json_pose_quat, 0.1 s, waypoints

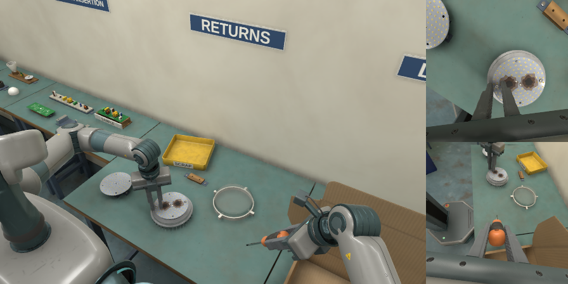R 421 -349 272, 15 55 -82, 97 -26 0, 32. L 467 119 57, 0 1 -100, 72 -69 0, 19. Base. Camera -49 -470 968, 65 42 -63, 54 -84 -1
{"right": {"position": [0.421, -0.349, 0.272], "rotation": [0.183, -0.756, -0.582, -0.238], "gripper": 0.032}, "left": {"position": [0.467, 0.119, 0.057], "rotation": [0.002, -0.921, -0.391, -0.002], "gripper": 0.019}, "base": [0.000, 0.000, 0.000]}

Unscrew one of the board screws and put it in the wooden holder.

{"right": {"rotation": [0.181, -0.753, -0.585, -0.240], "gripper": 0.000}, "left": {"position": [0.467, 0.120, 0.058], "rotation": [0.001, -0.997, -0.080, 0.000]}, "base": [0.000, -0.001, 0.000]}
